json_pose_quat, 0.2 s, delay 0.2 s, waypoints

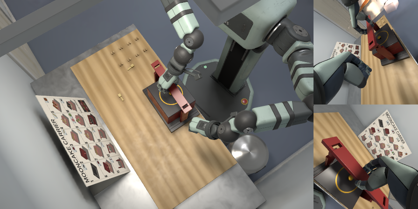R 467 -8 229, -20 3 -98, 97 -15 -20, 31, tips 13 15 104, 17 59 105, 4 59 105, -10 58 102. L 518 188 240, 1 0 -100, -29 96 0, 0, tips 18 -37 68, 14 -40 105, 6 -37 62, -9 -34 56. Base. Camera 806 310 1351, -21 -26 -94, -72 69 -3
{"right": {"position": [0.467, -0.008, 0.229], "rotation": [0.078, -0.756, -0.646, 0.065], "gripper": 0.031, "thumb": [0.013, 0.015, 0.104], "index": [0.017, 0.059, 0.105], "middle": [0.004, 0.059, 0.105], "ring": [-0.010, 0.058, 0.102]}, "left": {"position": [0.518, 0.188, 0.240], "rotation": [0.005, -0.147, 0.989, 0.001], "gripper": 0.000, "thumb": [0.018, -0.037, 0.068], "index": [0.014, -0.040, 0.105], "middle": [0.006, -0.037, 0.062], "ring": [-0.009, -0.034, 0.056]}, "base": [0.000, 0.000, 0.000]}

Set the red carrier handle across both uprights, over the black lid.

{"right": {"position": [0.469, -0.009, 0.217], "rotation": [0.078, -0.751, -0.652, 0.064], "gripper": 0.016, "thumb": [0.012, 0.033, 0.100], "index": [0.018, 0.049, 0.102], "middle": [0.003, 0.053, 0.103], "ring": [-0.011, 0.056, 0.103]}, "left": {"position": [0.517, 0.189, 0.240], "rotation": [0.005, -0.147, 0.989, 0.002], "thumb": [0.018, -0.038, 0.068], "index": [0.014, -0.041, 0.105], "ring": [-0.009, -0.033, 0.056]}}
